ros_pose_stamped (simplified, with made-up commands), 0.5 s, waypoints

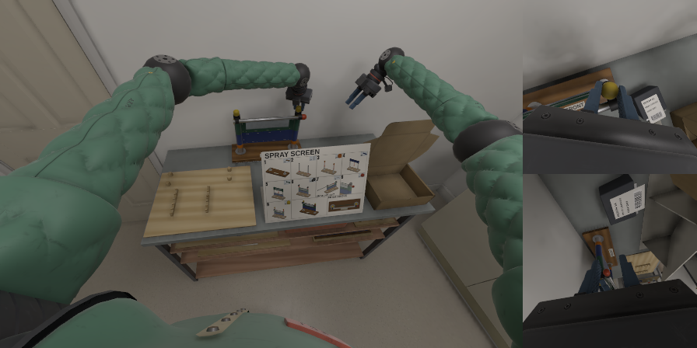R 1040 -282 1133, -13 49 -86, -97 -25 0, 34. L 1058 -51 1087, 42 -12 -90, -27 -96 0, 28. Base. Head 8 48. Camera 151 8 1598, 65 10 -75, 14 -99 0
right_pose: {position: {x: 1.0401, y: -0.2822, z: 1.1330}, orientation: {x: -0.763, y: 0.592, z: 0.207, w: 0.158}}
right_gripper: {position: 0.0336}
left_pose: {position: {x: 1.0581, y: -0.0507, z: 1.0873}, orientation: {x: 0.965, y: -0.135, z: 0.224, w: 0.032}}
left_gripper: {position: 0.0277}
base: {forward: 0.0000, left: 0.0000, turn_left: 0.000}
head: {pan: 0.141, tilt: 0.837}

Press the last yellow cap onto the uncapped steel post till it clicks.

right_pose: {position: {x: 1.0382, y: -0.2826, z: 1.1351}, orientation: {x: -0.763, y: 0.592, z: 0.207, w: 0.158}}
left_pose: {position: {x: 1.0564, y: -0.0512, z: 1.0882}, orientation: {x: 0.964, y: -0.133, z: 0.227, w: 0.030}}
left_gripper: {position: 0.0000}
base: {forward: -0.0001, left: 0.0001, turn_left: 0.000}
head: {pan: 0.138, tilt: 0.837}
